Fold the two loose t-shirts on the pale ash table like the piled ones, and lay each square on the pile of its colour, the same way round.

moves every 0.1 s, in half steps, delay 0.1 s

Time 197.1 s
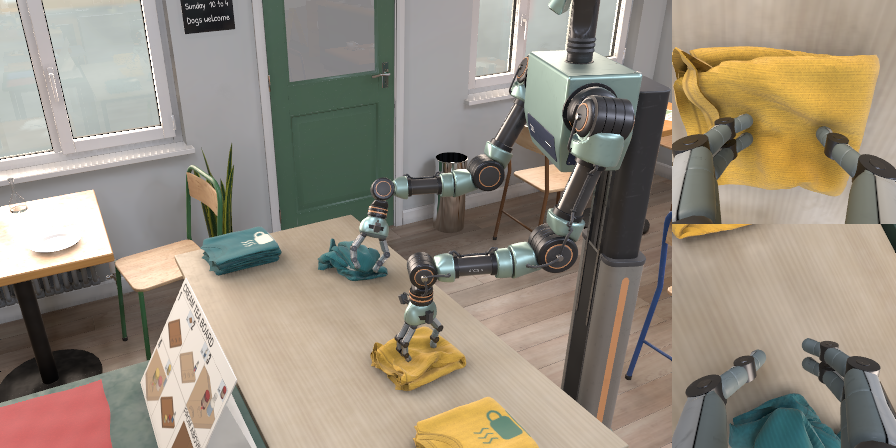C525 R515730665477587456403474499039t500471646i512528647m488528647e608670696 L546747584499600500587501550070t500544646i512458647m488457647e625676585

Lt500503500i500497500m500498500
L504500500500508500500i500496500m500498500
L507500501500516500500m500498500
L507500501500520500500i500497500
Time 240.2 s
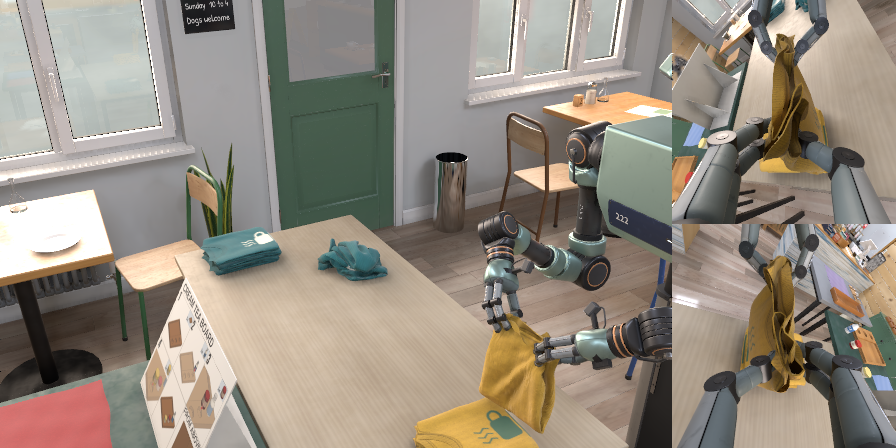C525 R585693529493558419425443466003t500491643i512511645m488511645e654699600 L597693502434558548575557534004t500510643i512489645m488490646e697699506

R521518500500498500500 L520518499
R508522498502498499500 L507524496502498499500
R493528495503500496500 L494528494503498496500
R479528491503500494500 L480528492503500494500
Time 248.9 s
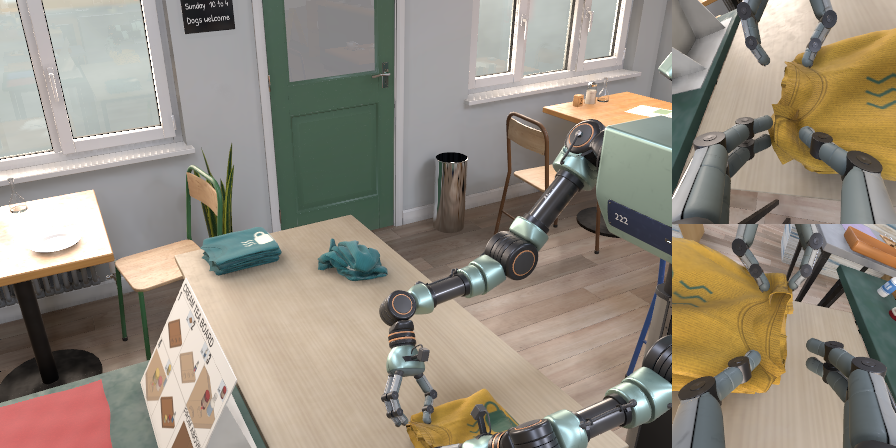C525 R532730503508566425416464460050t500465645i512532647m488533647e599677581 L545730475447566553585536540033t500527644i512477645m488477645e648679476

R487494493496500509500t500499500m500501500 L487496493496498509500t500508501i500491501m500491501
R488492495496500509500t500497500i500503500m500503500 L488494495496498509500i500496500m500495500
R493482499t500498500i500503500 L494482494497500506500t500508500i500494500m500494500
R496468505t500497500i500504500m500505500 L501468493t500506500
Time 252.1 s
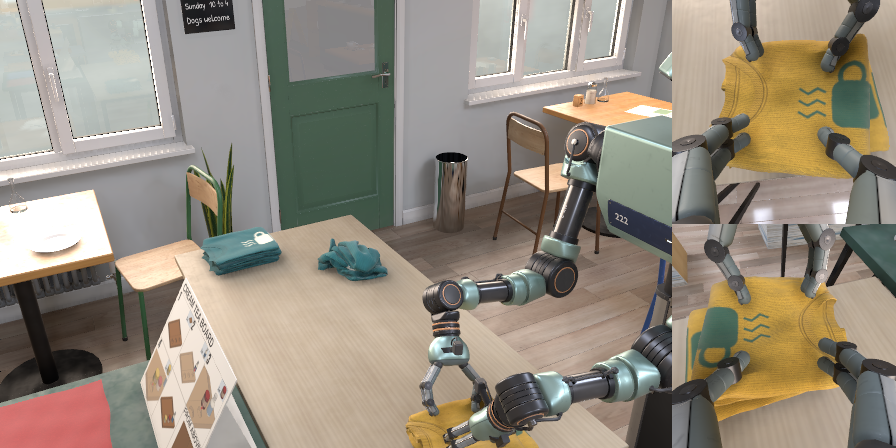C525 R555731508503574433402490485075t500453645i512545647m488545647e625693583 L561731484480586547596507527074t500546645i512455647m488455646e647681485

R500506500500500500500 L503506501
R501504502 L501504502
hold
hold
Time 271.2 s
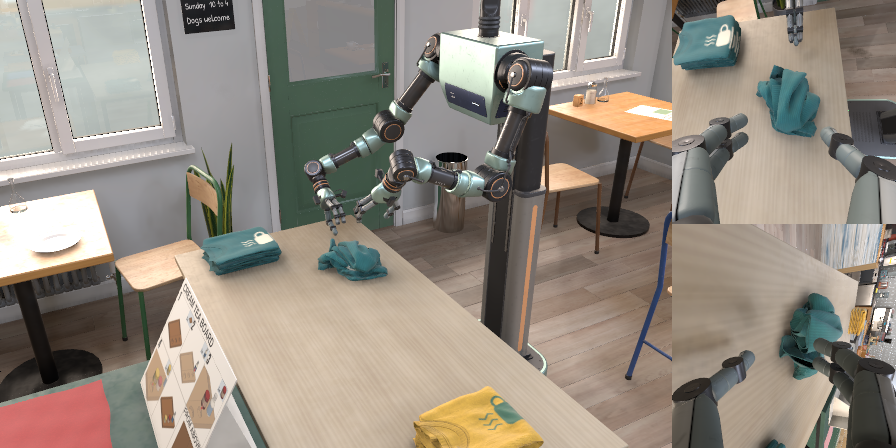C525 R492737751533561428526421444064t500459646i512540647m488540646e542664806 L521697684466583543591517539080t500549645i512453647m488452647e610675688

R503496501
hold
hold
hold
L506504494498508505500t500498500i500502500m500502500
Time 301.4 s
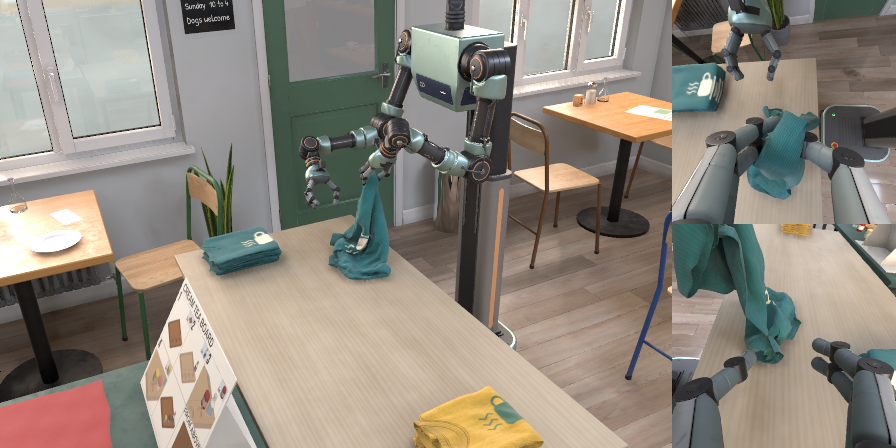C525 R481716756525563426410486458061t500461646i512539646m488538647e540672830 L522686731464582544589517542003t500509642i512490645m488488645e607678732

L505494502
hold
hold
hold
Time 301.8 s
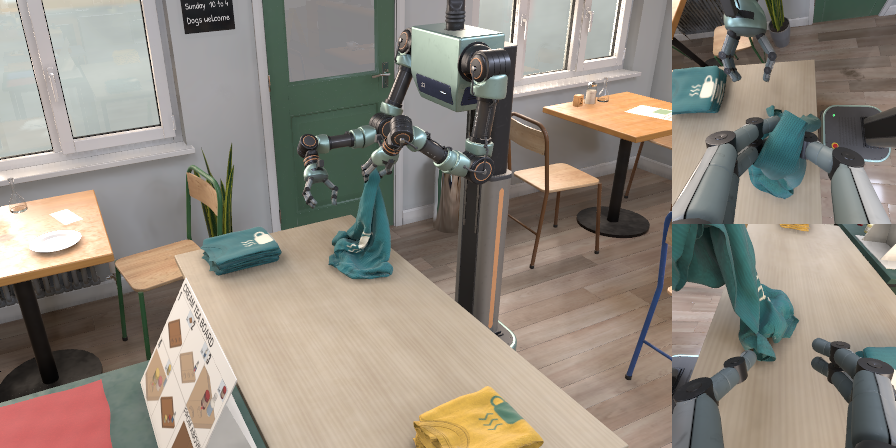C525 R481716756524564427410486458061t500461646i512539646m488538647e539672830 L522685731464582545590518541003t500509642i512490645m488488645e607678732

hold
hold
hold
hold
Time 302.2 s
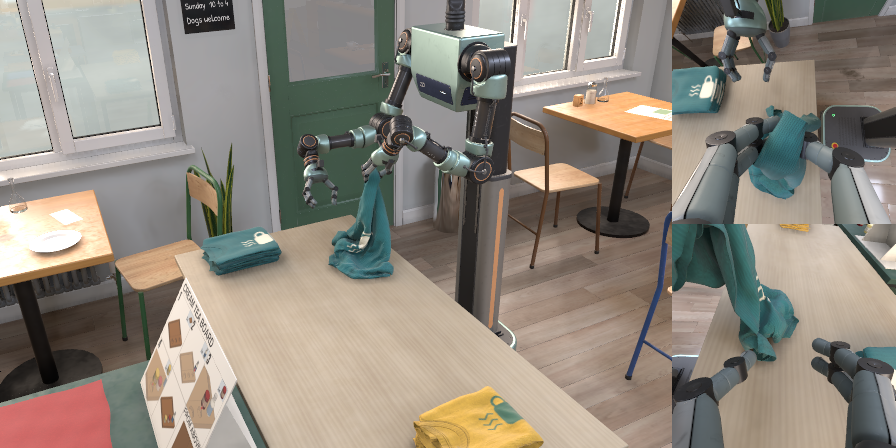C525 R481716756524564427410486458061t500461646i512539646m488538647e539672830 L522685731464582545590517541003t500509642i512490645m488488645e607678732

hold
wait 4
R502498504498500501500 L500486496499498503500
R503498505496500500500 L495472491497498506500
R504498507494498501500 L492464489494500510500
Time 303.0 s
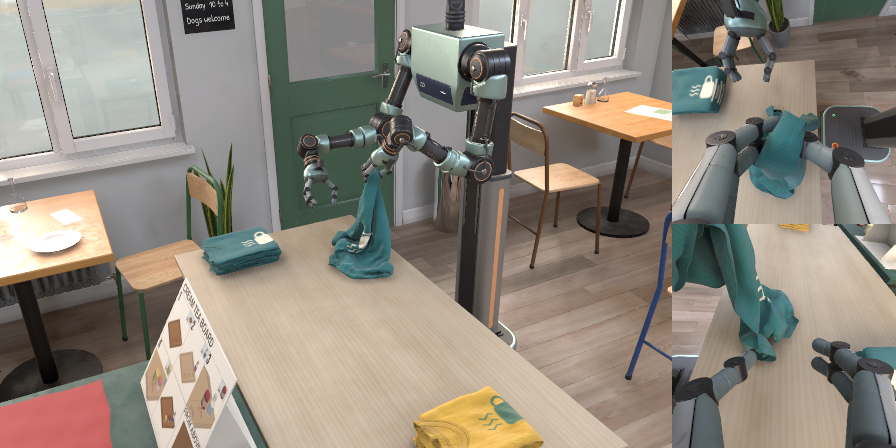C525 R481716756524563426410485458061t500461646i512539646m488538647e540672831 L522684731462581544589519542003t500509642i512490645m488488645e606678730

R505500509494498501500 L492460489493500513500
R503500510492498502500 L492456489493500513500
R503500510492498502500t500499500i500501500m500501500 L491452487493500513500
R503498510490498503500 L490448485491500514500
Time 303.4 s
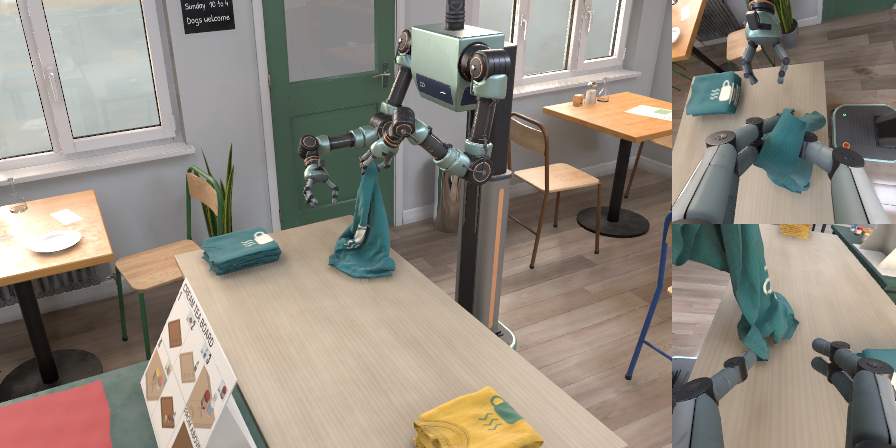C525 R481716757524559423411482458061t500461646i512539646m488538647e540673833 L520675728455580540587528540003t500509642i512490645m488488645e604677726

R503498510490498503500 L489446483491500514500
R504500512490498503500 L487444484492498515500
R504500512490498503500t500499500i500501500m500501500 L486442482491498516500
R504500512489498501500 L486440482491500516500
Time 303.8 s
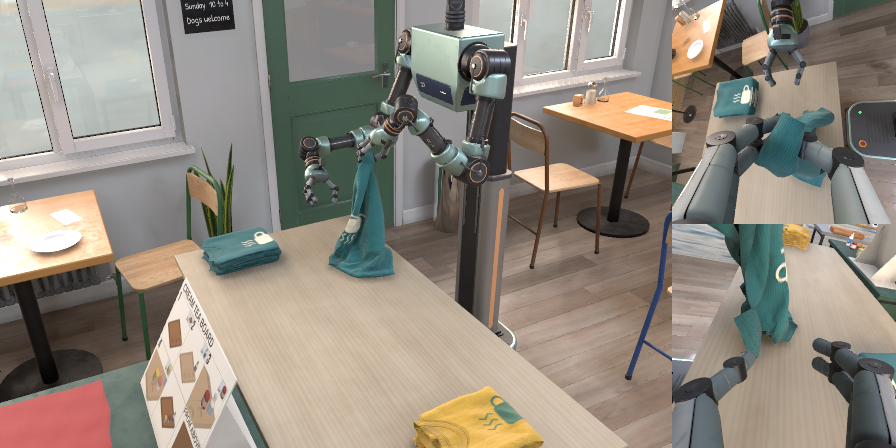C525 R481716759524555420412478458062t500460646i512539646m488539647e540673836 L517664724447577535583539539003t500509642i512490645m488488645e600676720

R504500512488498502500t500499500i500501500m500501500 L485436481491500516500
R504500512488496504500t500499500m500501500 L483438480490500519500
R504500512488496504500t500499500i500501500m500501500 L483438482490498519500
R504500512488498504500t500499500m500501500 L483438482491498516500
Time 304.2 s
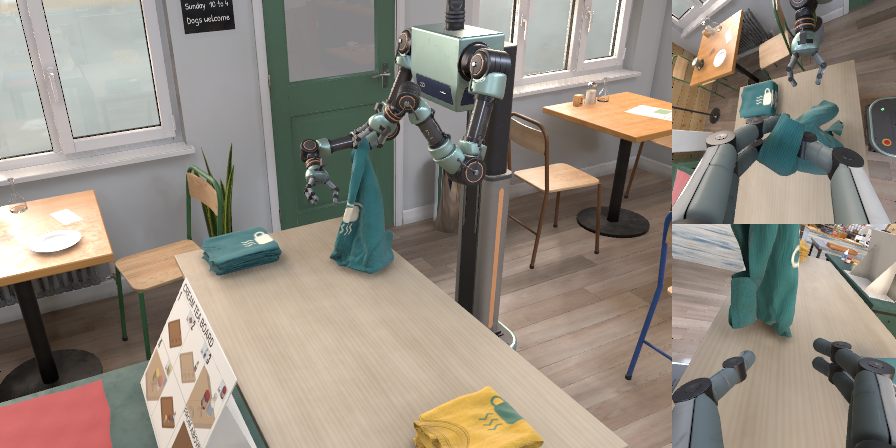C525 R482716761525549416414472458064t500459646i512540646m488540647e540673839 L512652720438572530578552536002t500508642i512490645m488488645e595673712

R505500513489498501500t500499500i500502500m500502500 L481438481491498516500t500484492
R504500512489498501500t500499500i500501500 L480438479491498516500
R504500512488498504500t500499500i500501500 L481440481491498516500m500516493
R504500512488498504500t500499500i500501500 L481442481490498515500i500515494
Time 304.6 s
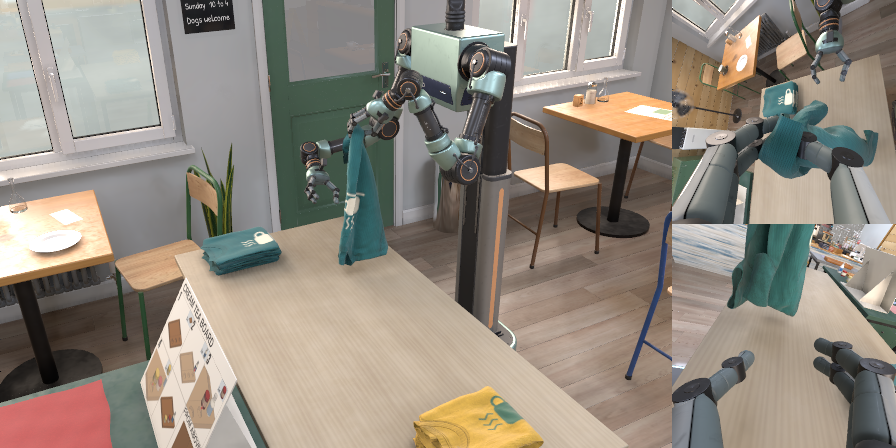C525 R482717763526543413414469459066t500458646i512541646m488541647e540673841 L509641716430567525571561534002t500508642i512490645m488488645e590669707

R504500512490496503500t500499500m500501500 L481442481490498515500
R504500512490496503500t500499500 L482444483491498516500
R504500512490498503500t500499500i500501500 L482448483491498516500t500483491
R505500509489498501500 L484452483491498514500i500515493
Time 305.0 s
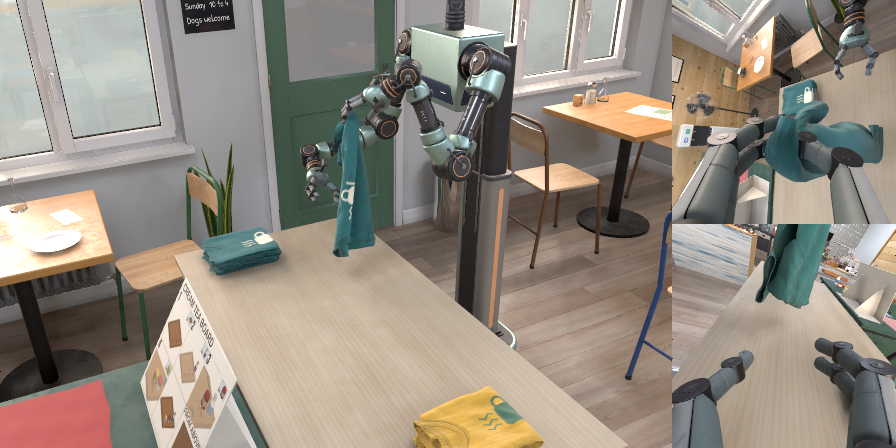C525 R483717766527536411416463460067t500457645i512541646m488542647e539673843 L503628711422560519563572529002t500508642i512490645m488488645e582664702

R504500507491498500500 L485454485491498514500
R504498507492498502500 L485456485492498511500
R504498507492498502500t500499500i500501500m500501500 L486460487494498510500
R504500507494498501500 L487464489494498510500
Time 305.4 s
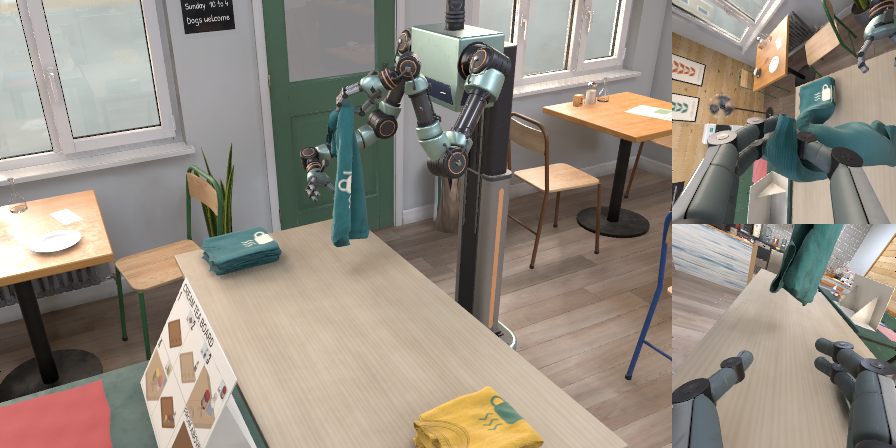C525 R483717767528531409417459461068t500457645i512542646m488542647e538673844 L499619708417554515556578526002t500508642i512490645m488488645e577660699

R504500507495498503500 L490470489494498510500
R503498505 L497480495m500517493
hold
L503498501
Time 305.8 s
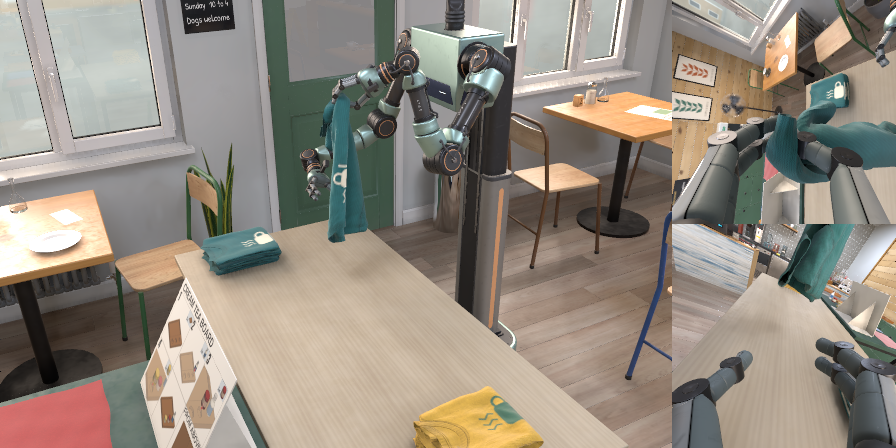C525 R483717768528528408418457462069t500456645i512542646m488542647e538673844 L497613706415551512552582524002t500508642i512490645m488488646e575658698

hold
hold
hold
hold
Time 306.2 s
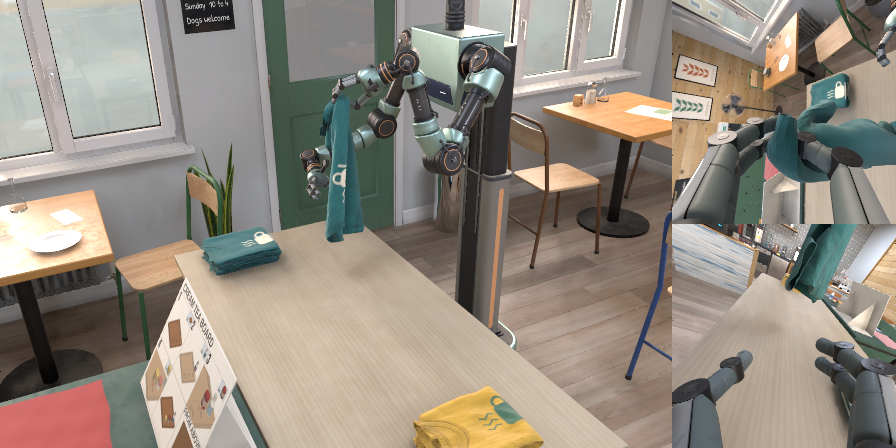C525 R483717768528528408418457462069t500456645i512543646m488543647e538673844 L497614706415550512552582524002t500508642i512490645m488488646e575658699

hold
hold
hold
hold
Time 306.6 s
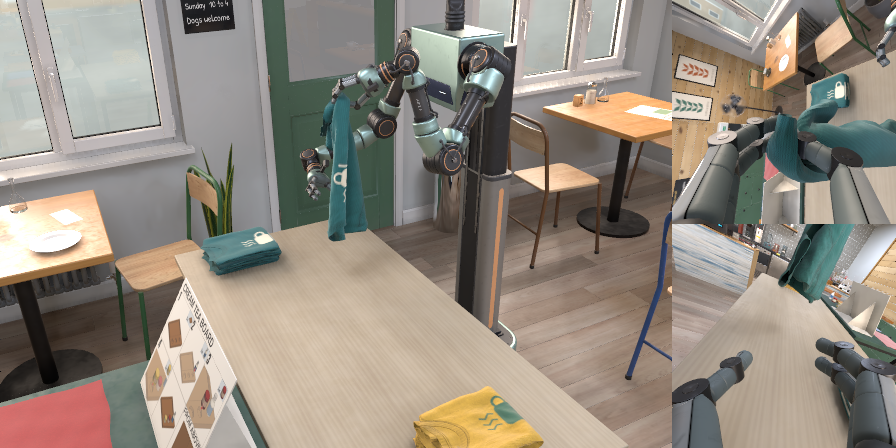C525 R483717768528528408418457462069t500456645i512543646m488543647e538673844 L497614706415550512552582524002t500508642i512490645m488488646e575658699

hold
hold
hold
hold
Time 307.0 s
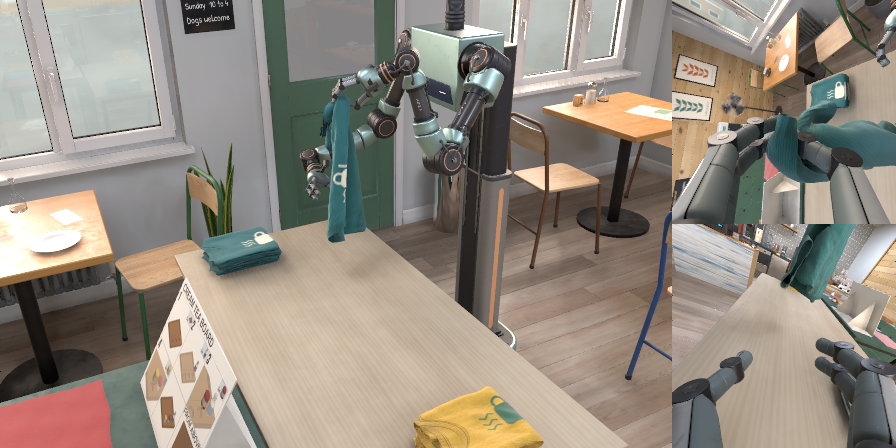C525 R483717768528528408418457462069t500456645i512543646m488543647e538673844 L497614706415550512552582524002t500508642i512490645m488488646e575658699

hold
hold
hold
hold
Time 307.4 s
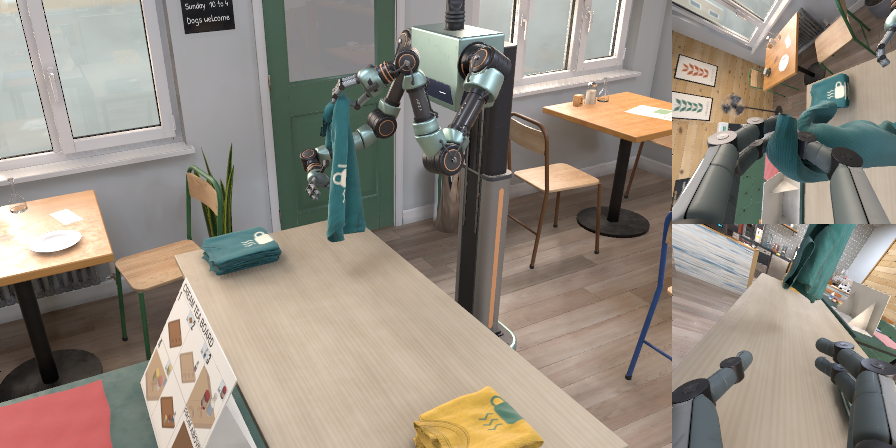C525 R483717768528528408418457462069t500456645i512543646m488543647e538673844 L497614706415550512552582524002t500508642i512490645m488488646e575658699

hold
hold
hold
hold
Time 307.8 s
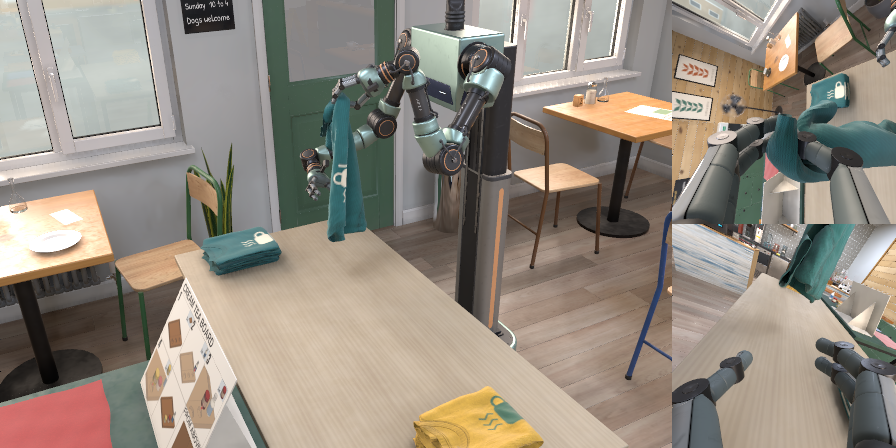C525 R483717768528528408418457462069t500456645i512543646m488543647e538673844 L497614706415550512552582524002t500508642i512490645m488488646e575658699

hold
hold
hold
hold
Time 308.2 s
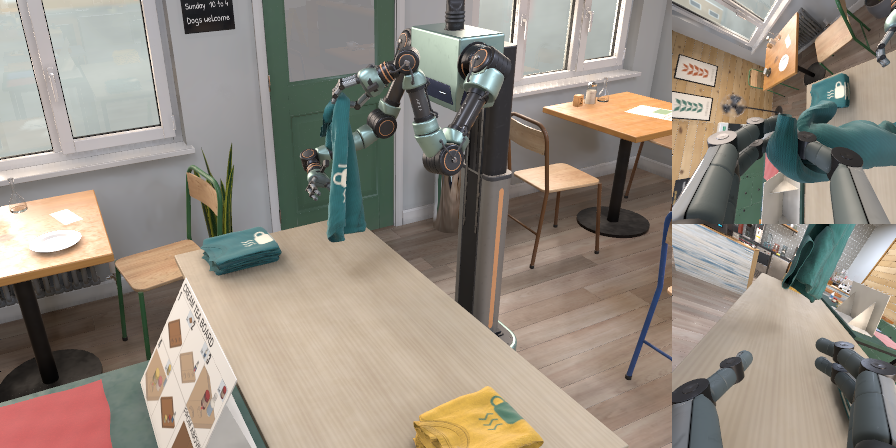C525 R483717768528528408418457462069t500456645i512543646m488543647e538673844 L497614706415550512552582524002t500508642i512490645m488488646e575658699

R504492498500500496500t500501500i500499500m500499500 L501498506500502500500
R506486494499500489500 L498498513501504502500
R507482492500500487500t500504500i500496500m500497500 L494498519503504501500
R508480494501498486500t500503500m500497500 L493498522503506501500
R510476493501498484500t500505500i500496500m500496500 L492496523504506503500
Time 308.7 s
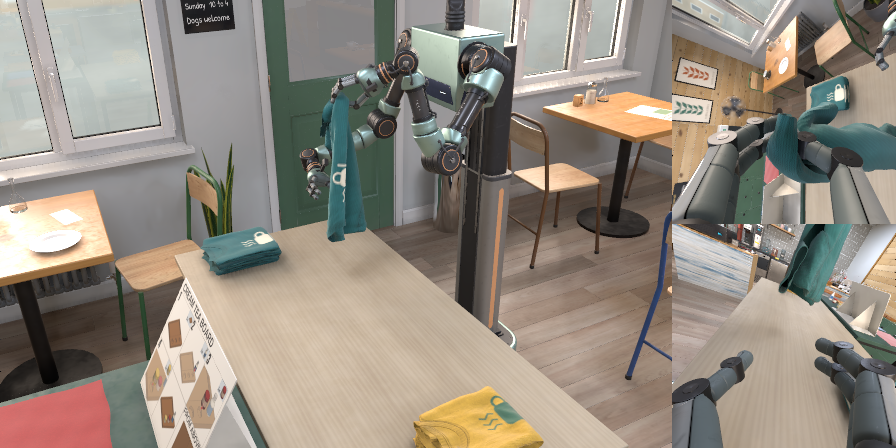C525 R484715767530526408416462462067t500457646i512541646m488542647e538673844 L496614708415550514552582524002t500508642i512490645m488488646e574659701

R509476491500498482500t500512498i500491499m500491499 L490498523504506503500
R510474488499498480500t500502500i500498500m500498500 L491498525505508502500
R510472488499498480500t500508499i500493500m500493500 L492498527505508502500
R511472487499498478500t500498501i500500501m500499501 L490498528504508503500
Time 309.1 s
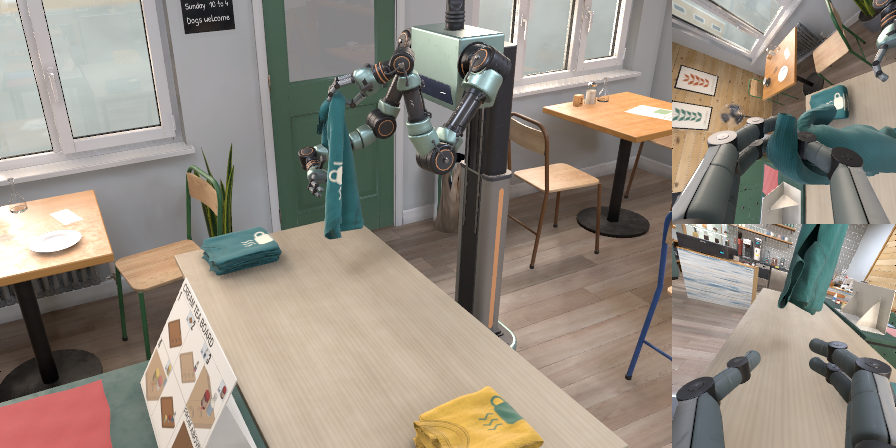C525 R486710765535522409412475460053t500465645i512535646m488535646e537672842 L494614714415548521552582524002t500508642i512490645m488488646e570660708

R512474489500498479500t500501500i500498500m500497500 L490500528504506503500
R511474490499498480500 L489498526504506503500
R511474490500498482500m500499500 L491498525504506503500
R509476491500498482500t500504500i500497500m500497500 L492498523504508503500
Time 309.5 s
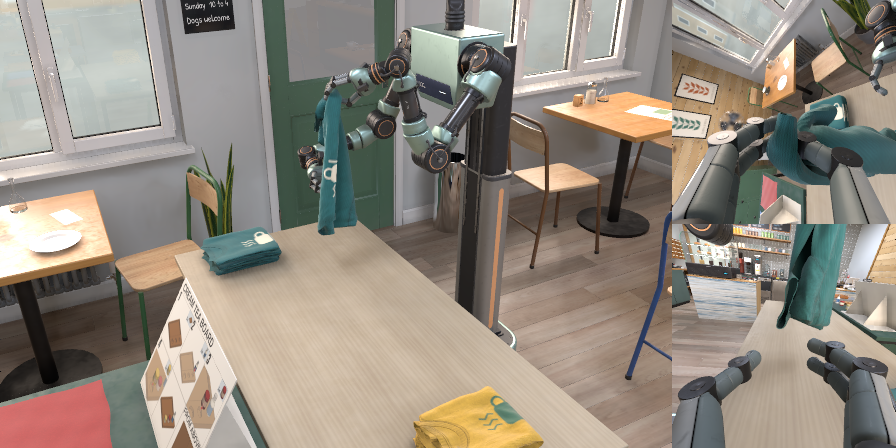C525 R488705762539516409409488459049t500466645i512533646m488533646e537672840 L491614719415546526552582524002t500508642i512490645m488488646e567660716

R509478491501498484500t500503500 L493498522504506503500
R509482491500498487500t500505499i500496499m500496499 L496498518504506503500
R508484494499498489500t500500501i500499500m500499500 L497498515
R505488497 L498498510503502501500
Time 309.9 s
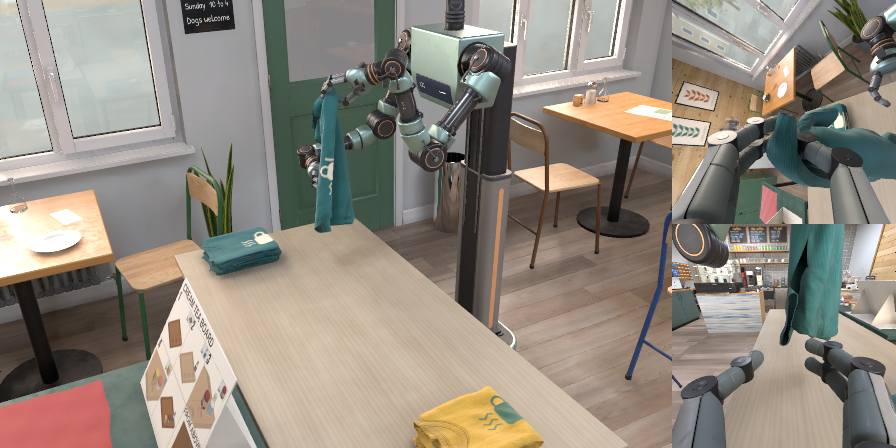C525 R489701760542512410409498458043t500470645i512530646m488530646e537672839 L489614723416544531552582524002t500508642i512490645m488488646e566661720

R502494499501500497500t500499501
L503498501
hold
hold
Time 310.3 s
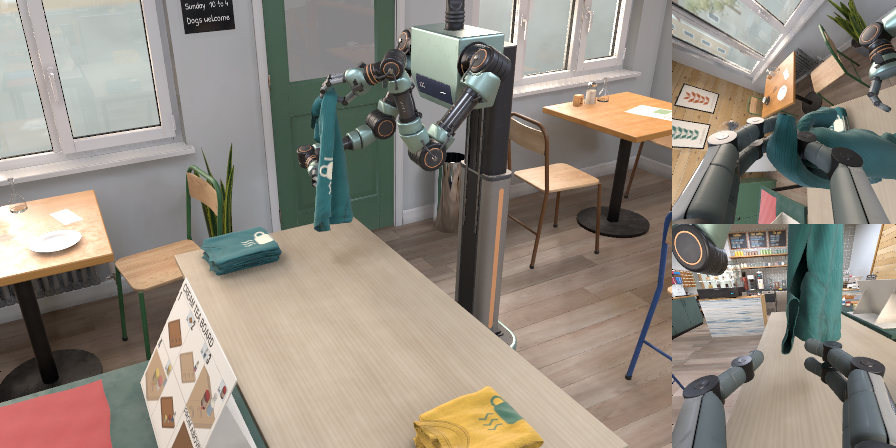C525 R489700760542511410409500458044t500469646i512530646m488530646e537672839 L489614724416544532552582525002t500508642i512490645m488488646e566661720

hold
hold
hold
hold
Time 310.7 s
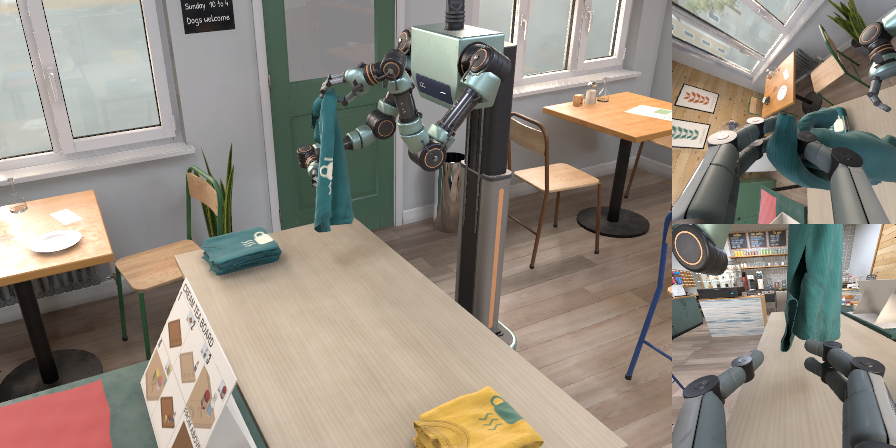C525 R489700760542511410409500458044t500469646i512530646m488530646e537672839 L489614724416544532552582525002t500508642i512490645m488488646e566661720

hold
hold
hold
hold
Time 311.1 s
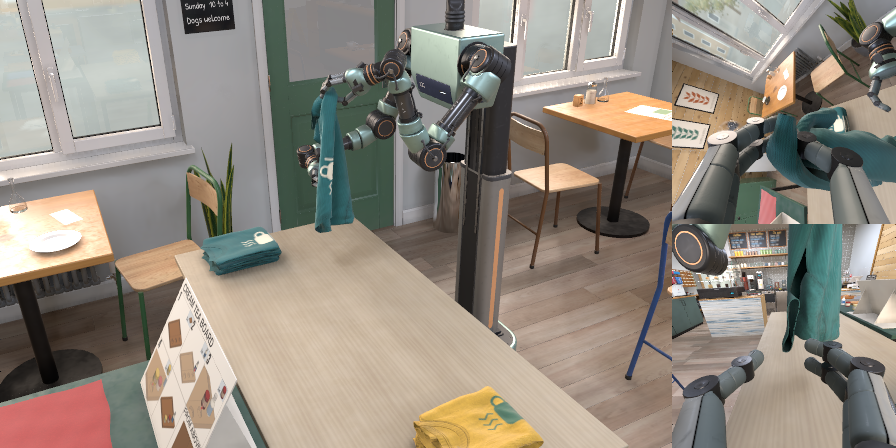C525 R489700760542511410409500458044t500469646i512530646m488530646e537672839 L489614724416544532552582525002t500508642i512490645m488488646e566661720

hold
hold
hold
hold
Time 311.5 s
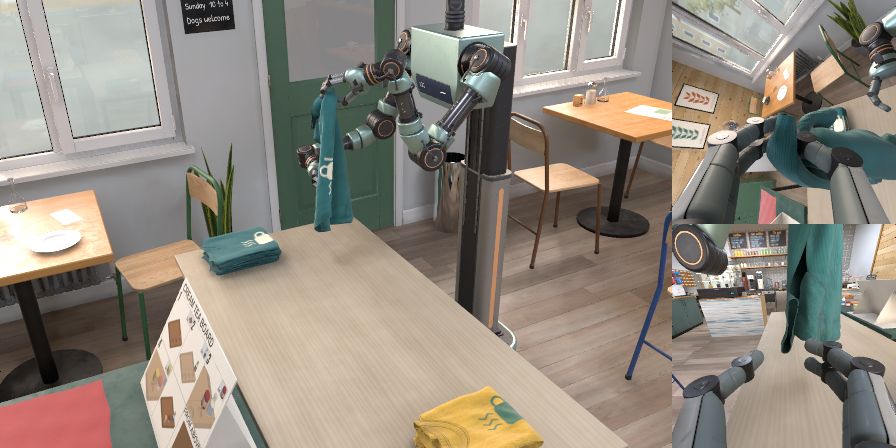C525 R489700760542511410409500458044t500469646i512530646m488530646e537672839 L489614724416544532552582525002t500508642i512490645m488488646e566661720

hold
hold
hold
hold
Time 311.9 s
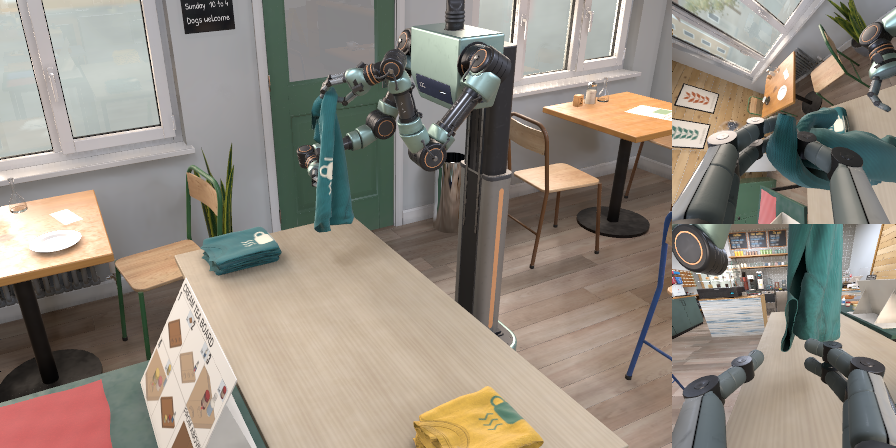C525 R489700760542511410409500458044t500469646i512530646m488530646e537672839 L489614724416544532552582525002t500508642i512490645m488488646e566661720

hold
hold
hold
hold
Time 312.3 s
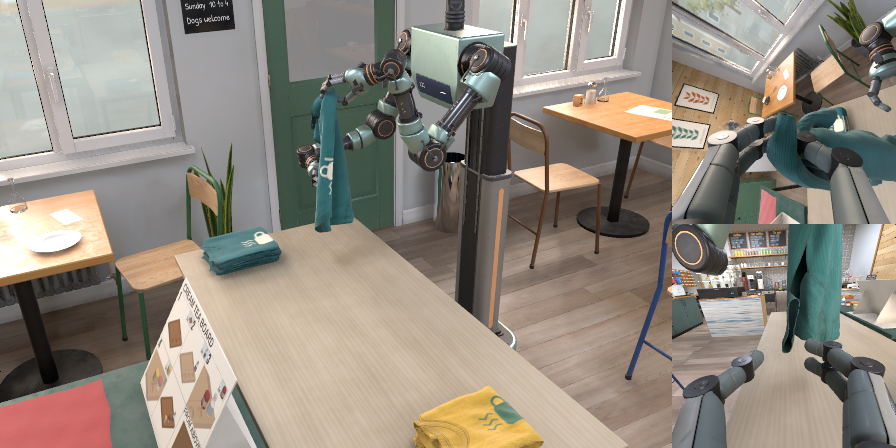C525 R489700760542511410409500458044t500469646i512530646m488530646e537672839 L489614724416544532552582525002t500508642i512490645m488488646e566661720

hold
R509504491
R516512478t500501499
R520518469i500499500m500499500
R522518464t500501500i500501500m500500501
R523518458t500504500i500498500m500497500
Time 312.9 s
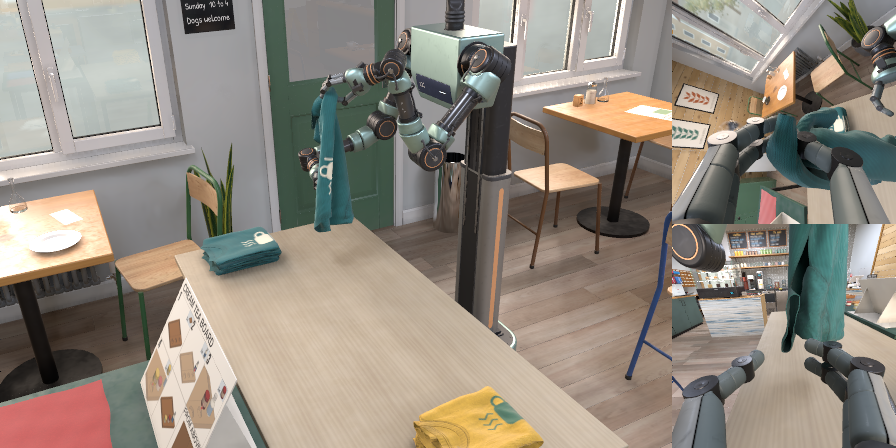C525 R492703755542511410409500458043t500470645i512530646m488530646e538672835 L489614724416544532552582525002t500508642i512490645m488488646e566661720

R525518457t500500501m500499500
R524516456
R525512453t500499500m500499500
R523506454
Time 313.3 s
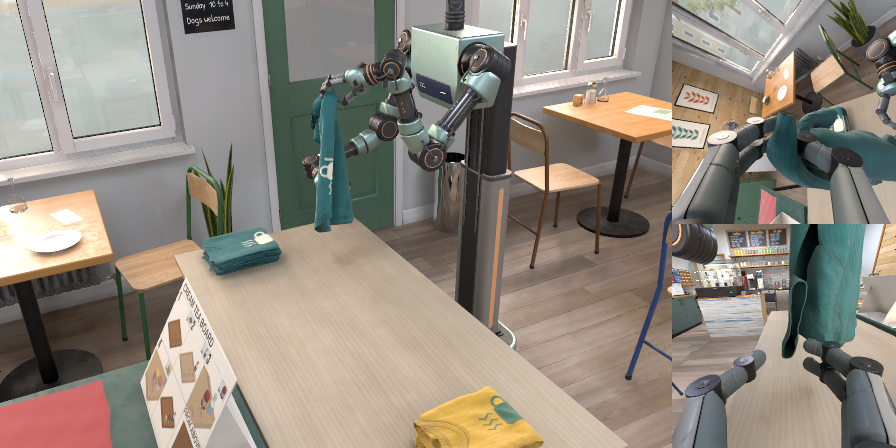C525 R496707746542511410409500458041t500471646i512529646m488529647e540672828 L489614724416544532552582525002t500508642i512490645m488488646e566661720

R522502457
R519500463
R515500469
R509498484
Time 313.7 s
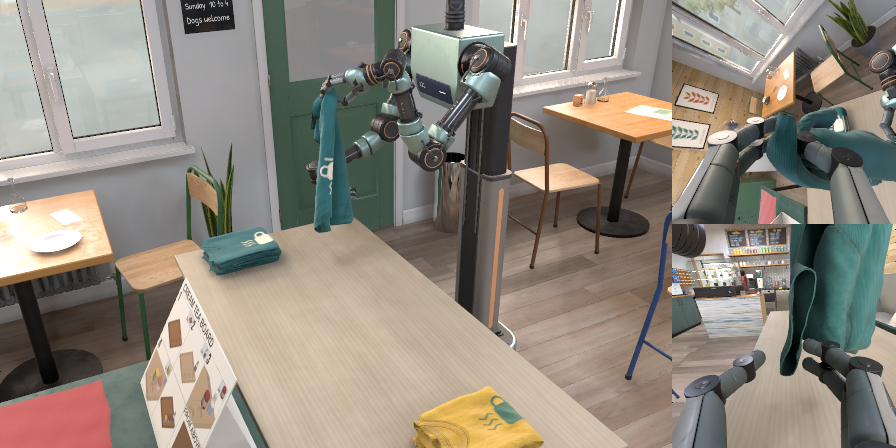C525 R500708737542511410409500458040t500471645i512528646m488528647e541671823 L489614724416544532552582525002t500508642i512490645m488488646e566661720

R504498495
R503498501
Rt500504500i500497500m500496500
Rt500505500i500496500m500495500
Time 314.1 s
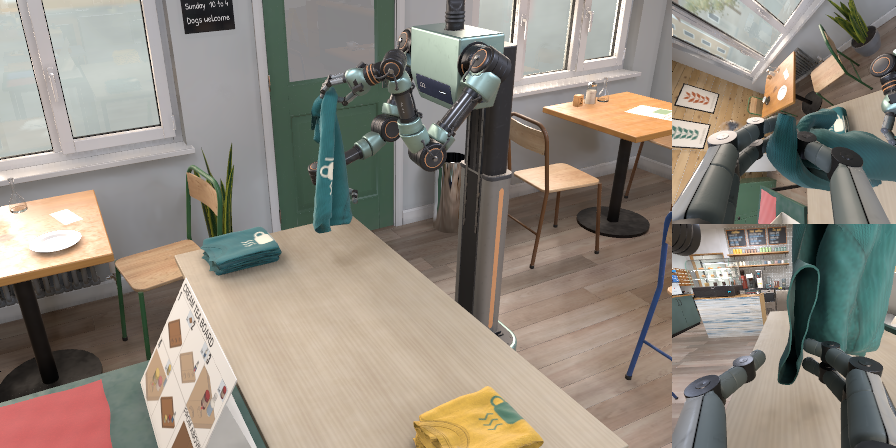C525 R501708735542511410409500458040t500471645i512528646m488528647e541671823 L489614724416544532552582525002t500508642i512490645m488488646e566661720

Rt500505500i500496500m500495500
Rt500505500i500496500m500495500
Rt500505500i500496500m500495500
Rt500505500i500496500m500495500
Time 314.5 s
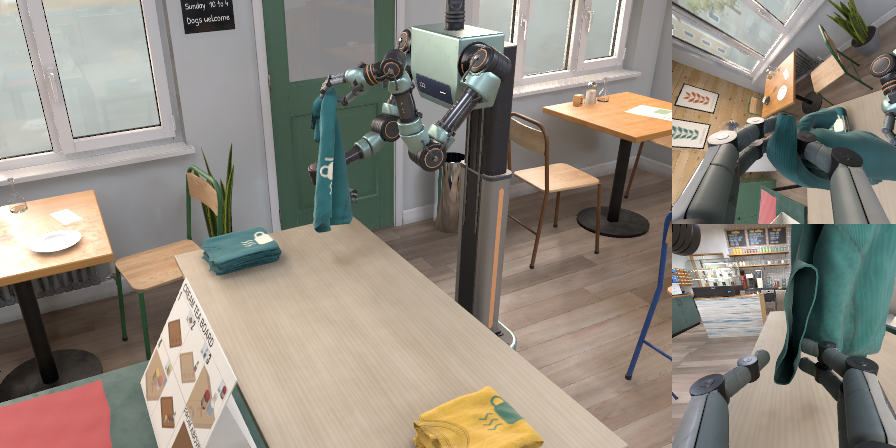C525 R501708735542511410409500458029t500477645i512524646m488522647e541671823 L489614724416544532552582525002t500508642i512490645m488488646e566661720

Rt500505500i500496500m500495500
Rt500505500i500496500m500495500
Rt500505500i500496500m500495500
Rt500505500i500496500m500495500
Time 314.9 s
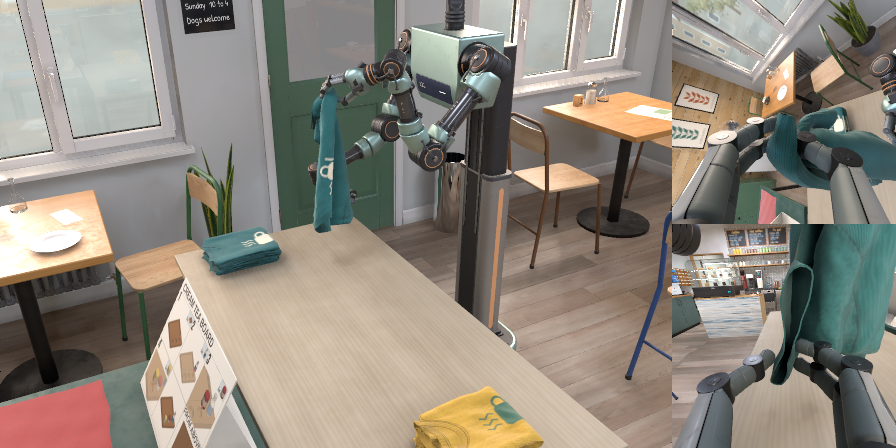C525 R501708735542511410409500458018t500483645i512519646m488516647e541671823 L489614724416544532552582525002t500508642i512490645m488488646e566661720

Rt500505500i500496500m500495500
Rt500505500i500496500m500495500
Rt500505500i500496500m500495500
Rt500505500i500496501m500494500
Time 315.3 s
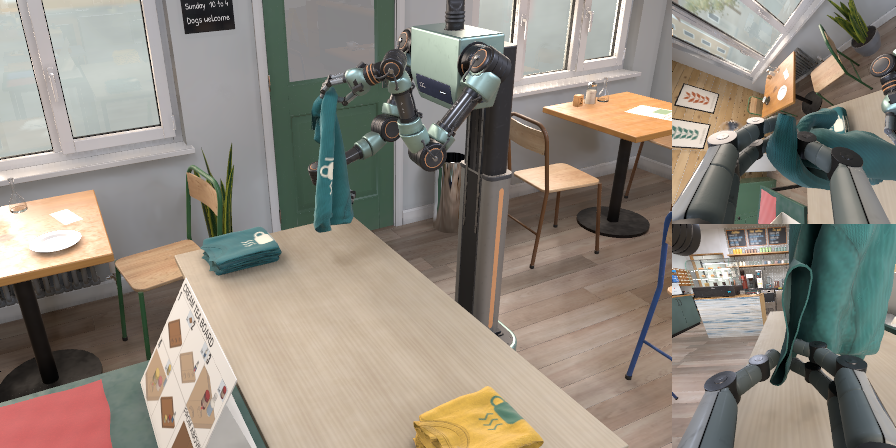C525 R501708735542511410409500458007t500489645i512515646m488511647e541671823 L489614724416544532552582525002t500508642i512490645m488488646e566661720

Rt500505500i500496501m500494500
Rt500505500i500495500m500494500
Rt500505500i500494500m500494500
Rt500506500i500494500m500493499
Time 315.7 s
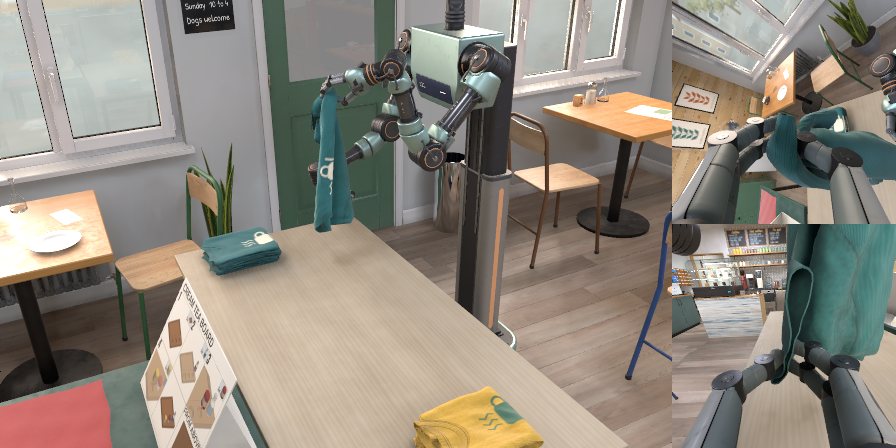C525 R501708735542511410409500458000t500493646i512510647m488507648e541671823 L489614724416544532552582525002t500508642i512490645m488488646e566661720

Rt500502499i500494500
Ri500493499m500496498
Rt500505498i500495499m500494498
Rt500515494i500492496m500488495
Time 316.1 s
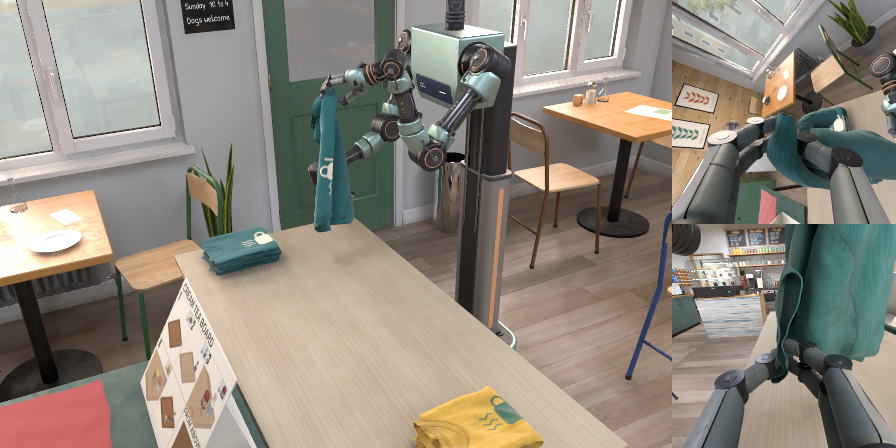C525 R501708735542511410409500458000t500492647i512506648m488506649e541671823 L489614724416544532552582525002t500508642i512490645m488488646e566661720

Rt500523488i500486492m500481491
Rt500529483i500480489m500476487
hold
Ri500481490
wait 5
R495492516500500504500 L506506494499500498500
R487484532502500508500 L511514487
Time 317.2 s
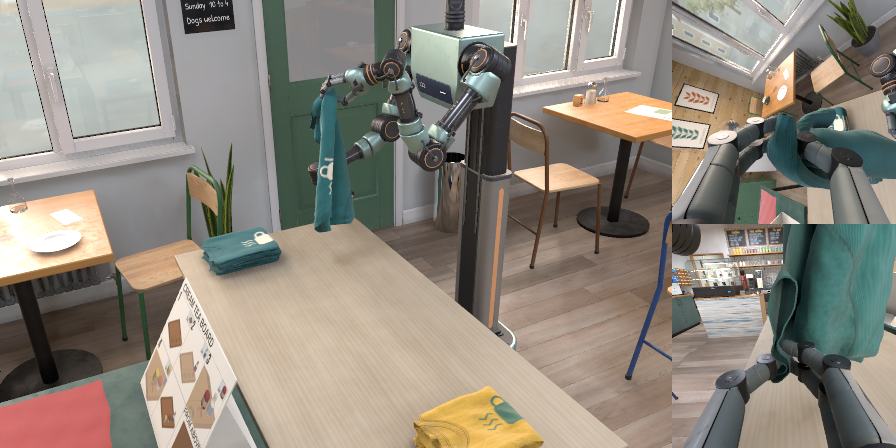C525 R501708735542511410409500458000t500494647i512505647m488506649e542671823 L489614724416544532552582525002t500508642i512490645m488488646e567661719

R482480543503502510500 L515522481501500497500
R481478546504502512500 L518524479502500495500
R478474548504500512500 L519526476502498495500
R475470552505500513500 L518530475502498495500
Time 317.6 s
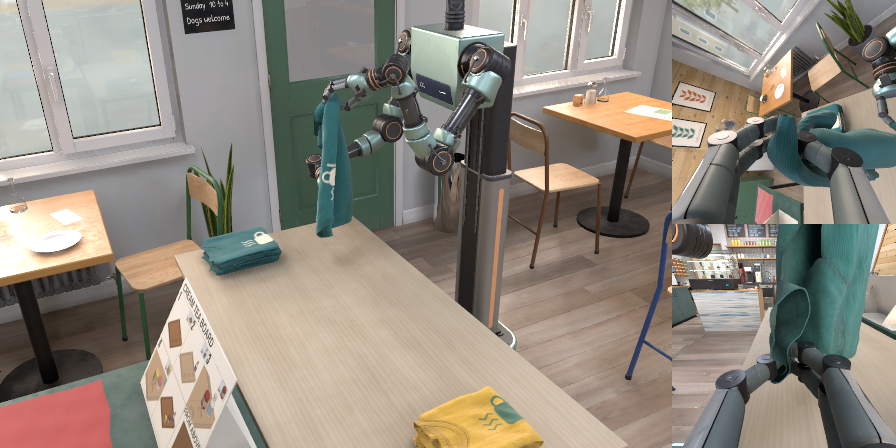C525 R497704744540517410409494459000t500494647i512505647m488506649e543673830 L491619720417546532555580525002t500508642i512490645m488488646e574663711

R472466553506500515500 L518534475502500495500
R471460552504500516500 L518534475502500495500
R469450553503502519500 L520538474502498495500
R469446548502504521500 L520540474502498495500
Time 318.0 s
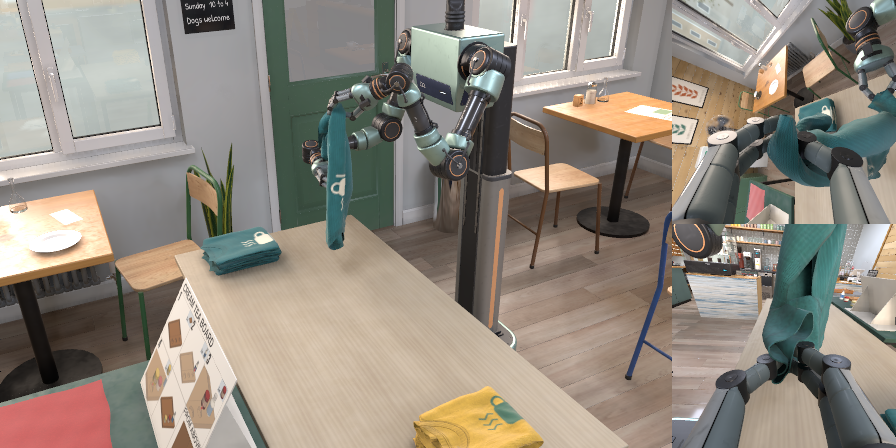C525 R490697755538524411410486458000t500494647i512505647m488506649e542674838 L495626714419549532557577527002t500508642i512490645m488489646e586665701

R469440544502504521500 L520542478501498493500
R465430541501504524500 L520544478501498493500
R466426534501504524500 L517546482501500493500
R468422528501504522500 L515550485503500492500
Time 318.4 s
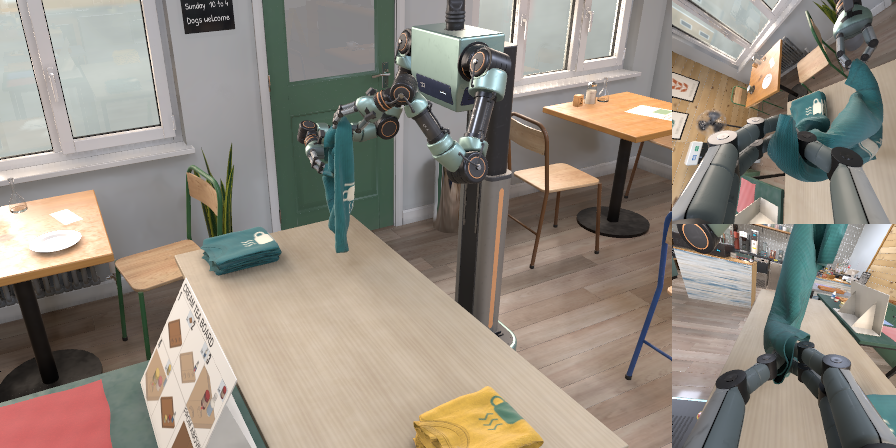C525 R483684764530532410413472461000t500495647i512505647m488506649e538673846 L498636709421553531561574528002t500508642i512490645m488489646e598665694

R472418524501502522500 L514552488504500491500
R475414520501502524500i500482490 L513552491504500491500
R479414516501504524500 L511552494503500492500
R484414513501506522500 L511552499503500492500
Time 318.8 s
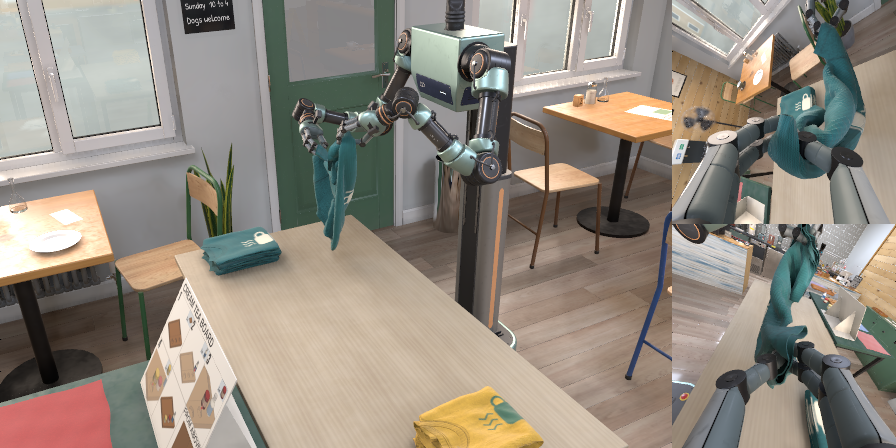C525 R476667768522537410418458462000t500495647i512505647m488506649e532670851 L501647706424557533565570530002t500508642i512490645m488489646e605666694

R489418508500506521500 L510552502505500493500
R491418505498506522500 L508552503504500491500
R496420500498504522500 L509552504503500492500
R498422501497504520500 L507550505503500492500
